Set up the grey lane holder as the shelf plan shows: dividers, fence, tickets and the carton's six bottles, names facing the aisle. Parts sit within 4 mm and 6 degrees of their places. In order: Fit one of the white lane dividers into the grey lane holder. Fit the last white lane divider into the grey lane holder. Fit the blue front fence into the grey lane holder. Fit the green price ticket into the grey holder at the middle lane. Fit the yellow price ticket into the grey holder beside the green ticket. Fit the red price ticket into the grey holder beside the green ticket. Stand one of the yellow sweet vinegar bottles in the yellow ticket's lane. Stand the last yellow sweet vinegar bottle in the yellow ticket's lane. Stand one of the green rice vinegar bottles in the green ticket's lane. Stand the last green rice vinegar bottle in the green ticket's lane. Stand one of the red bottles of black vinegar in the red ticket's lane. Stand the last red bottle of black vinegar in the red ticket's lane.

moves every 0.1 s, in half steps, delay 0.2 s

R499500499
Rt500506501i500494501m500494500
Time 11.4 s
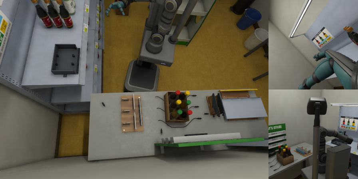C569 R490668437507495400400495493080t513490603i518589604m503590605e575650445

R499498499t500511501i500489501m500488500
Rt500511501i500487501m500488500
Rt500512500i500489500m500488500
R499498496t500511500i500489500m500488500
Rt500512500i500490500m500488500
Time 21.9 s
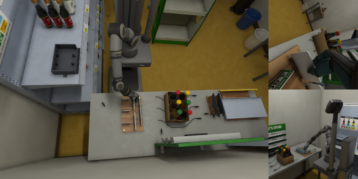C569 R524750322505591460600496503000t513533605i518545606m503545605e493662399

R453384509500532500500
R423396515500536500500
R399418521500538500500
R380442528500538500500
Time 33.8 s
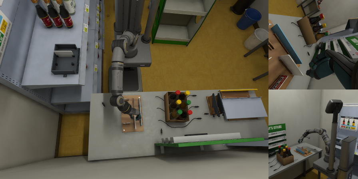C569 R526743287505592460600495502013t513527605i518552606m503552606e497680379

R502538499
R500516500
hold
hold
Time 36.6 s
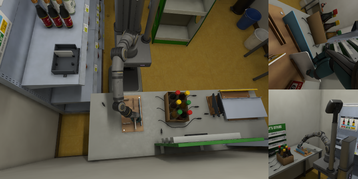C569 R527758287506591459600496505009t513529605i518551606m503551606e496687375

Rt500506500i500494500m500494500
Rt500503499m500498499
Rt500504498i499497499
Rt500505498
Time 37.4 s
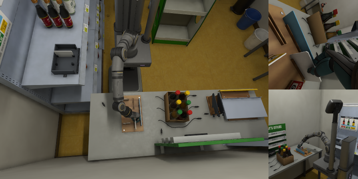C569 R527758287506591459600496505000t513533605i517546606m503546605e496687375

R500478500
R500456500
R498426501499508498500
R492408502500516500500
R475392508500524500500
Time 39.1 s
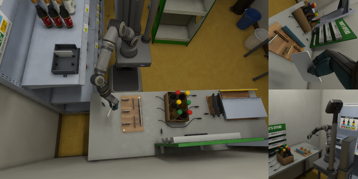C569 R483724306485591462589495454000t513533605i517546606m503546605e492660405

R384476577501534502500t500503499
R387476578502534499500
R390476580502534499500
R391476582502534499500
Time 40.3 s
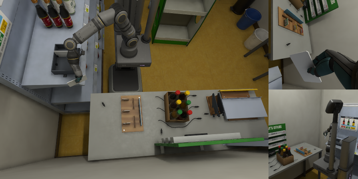C569 R426711350466591477546495411000t512533605i517546606m503546605e494654422

R413474605502536499500
R416476606502536499500
R420480606501536502500
R428496600501532502500
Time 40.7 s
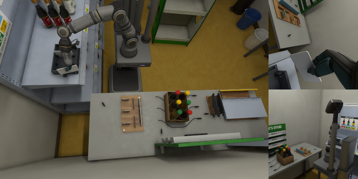C569 R411707368463592485527495404000t512533605i517546606m503546605e492654424

R442510586501530502500
R460530560500522500500
R477540536500518500500
R491534513
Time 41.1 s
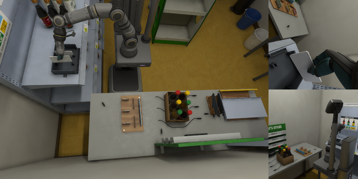C569 R401708383460591492510495401000t512533605i517546606m503546605e490655426

hold
hold
hold
hold
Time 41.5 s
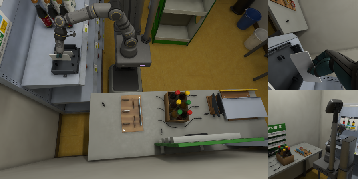C569 R399712385460591494505495400000t512533605i517546606m503546605e490655427

hold
hold
R501500497
hold
hold
R501500497
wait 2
R499512498499498498500
R497524499496496495500
R496532500
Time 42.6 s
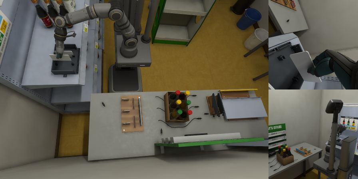C569 R400713385460591493506495400000t512533605i517546606m503546605e490655427

R495532498
R496530497
R496528497
R499526498
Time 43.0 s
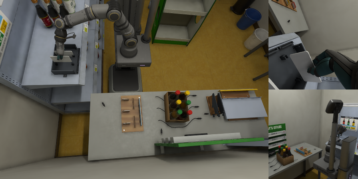C569 R399718385462592491507493400000t512533605i517546606m503546605e487656427

R502526499
R502528499
R502530499
R502530499
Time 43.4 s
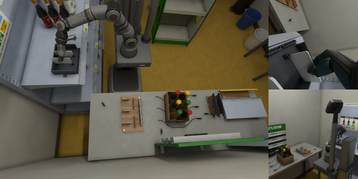C569 R399723385462592491507493400000t512533605i517546606m503546605e486657426

R502526499
R502518499
hold
hold
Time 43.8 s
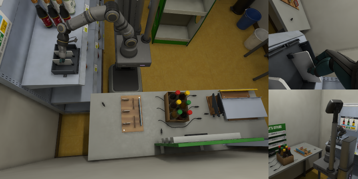C569 R399727385462592491507493400000t512533605i517546606m503546605e484657426

hold
R499500498t500503499i500498499
Rt500501500i500499500m500499500
Rt500499500i500501500m500501500
Rt500499500i500501500m500502500
Rt500498500i500502500m500503500
Rt500497500i500503500m500503500
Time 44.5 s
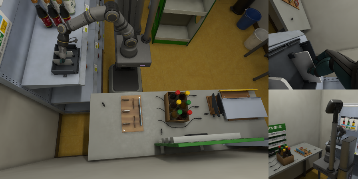C569 R399727385462592491507493400002t512532605i517547606m503547605e484657426

Rt500495500i500506500m500505500
Rm500503500
Rt501497500i500503500
hold
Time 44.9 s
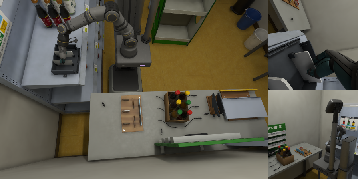C569 R399727385462592491507493400011t512528605i517552606m503552605e484657426

hold
hold
R501494497
R501470497
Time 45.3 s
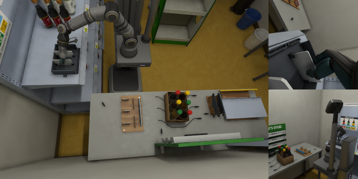C569 R399727385462592491507493400013t513527605i517552606m503552605e484657426

R499440498
R500406500500496500500
R504388494502490499500
R526406467502480499500
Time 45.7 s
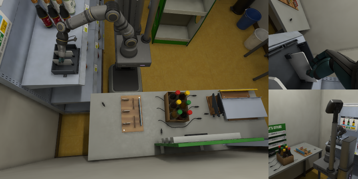C569 R399717385462592491508493401013t513527605i517552606m503552605e486656426

R553440436502472499500
R577480411502466499500
R589506399499464498500
R594518396499464498500
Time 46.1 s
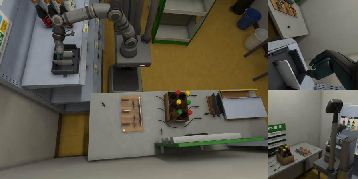C569 R407708375464592486523494403013t513527605i517552606m503552605e490655425

R597524399499464498500
R601524402502464499500
R605526404502464499500
R608526407502464499500
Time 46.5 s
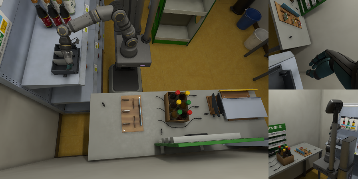C569 R423711358468592479543494410013t513527605i517552606m503552605e493654423

R608524411500464500500
R612524414501464497500
R613524416501464497500
R614524420501464497500
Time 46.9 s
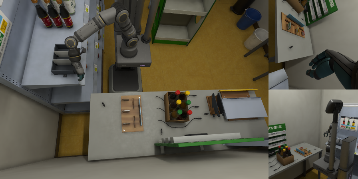C569 R442715343473593474560495420013t513527605i517552606m503552605e496653421

R616524423500464500500
R620524426500464500500
R621524429500464500500
R623524433502466499500
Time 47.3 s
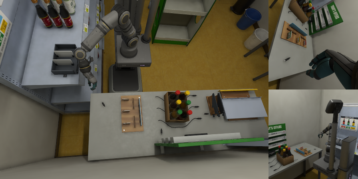C569 R461720330480593469575495434013t513527605i517552606m503552605e497654417

R625526437502466499500
R627524440502466499500
R628524442500464500500
R630524447500464500500
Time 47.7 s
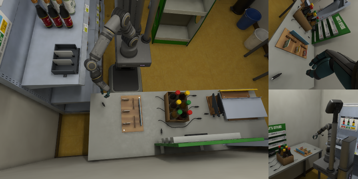C569 R479723321485593467585495448013t513527605i517552606m503552605e498655413

R631524449500464500500e494516461
R633524453502464499500
R633524457502464499500
R633528462502464499500
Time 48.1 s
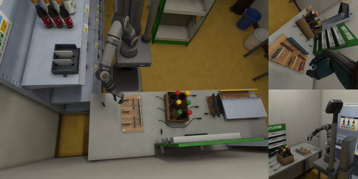C569 R504728312493594466595496469013t513527605i517552606m503552605e497657406

R633532466499466498500
R628546471499466498500
R617562476500466500500
R594584483500470500500
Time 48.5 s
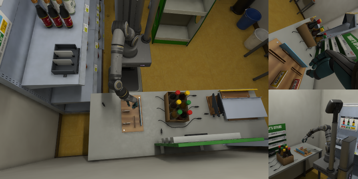C569 R523733307500594465599495486013t513527605i517552606m503552605e498662397

R566600490500474500500
R538598495500482500500
R517584498500486500500
R504552500
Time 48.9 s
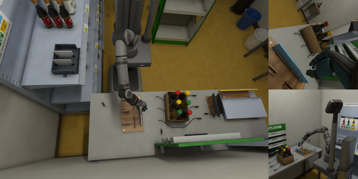C569 R537750304505594466600496503013t513527605i517552606m503552605e498670387

R500526500
hold
hold
hold
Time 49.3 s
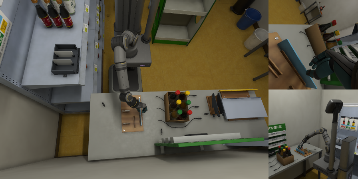C569 R537754304506594466600496505013t513527605i517552606m503552605e497674384

hold
hold
R498498501
hold
hold
R499500503
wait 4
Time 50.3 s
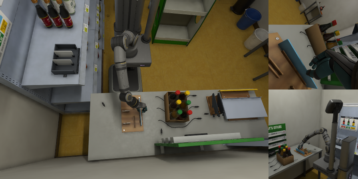C569 R537755305506594466600496505013t513527605i517552606m503552605e497673384

R499514498
R499528498
R499538498
R500538500
R500532500
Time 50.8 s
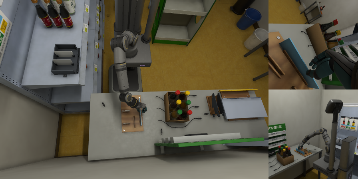C569 R537759304506594466600496505013t513527605i517552606m503552605e496675383

R500524500
R500516500
hold
hold
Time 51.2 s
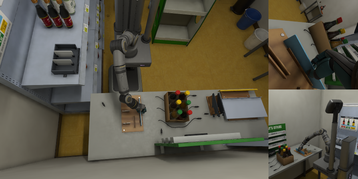C569 R537763304506594466600496505013t513527605i517552606m503552605e495678381

hold
Rt500504500i500496500m500497500
Rt500506500i500493500m500495500
Rt500506500m500495500
Rt500506500i500493499m500495500
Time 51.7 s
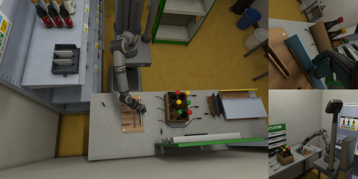C569 R537763304506594466600496505007t513529605i517549606m503550605e495678381

Rt500505500i500495499m500495500
Rt500502499i500498499m500499499
Rt500504498i500497499
hold
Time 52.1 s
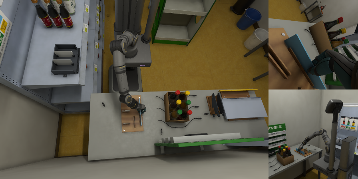C569 R537763304506594466600496505000t513532605i518545606m503545606e495678381

hold
hold
R498478501
R498456501500502500500
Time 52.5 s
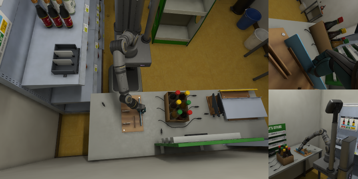C569 R537763304506594466600496505000t513533604i518545606m503546605e495678381

R497434499500512500500
R494424501502524499500
R484418503502536499500
R470416508502542499500
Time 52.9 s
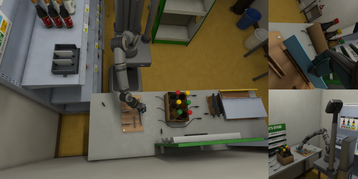C569 R537753304503594466600495497000t513533604i518545606m503547605e497673385

R453422514502548499500
R440432518502548499500
R426448521502550499500
R418460524502550499500
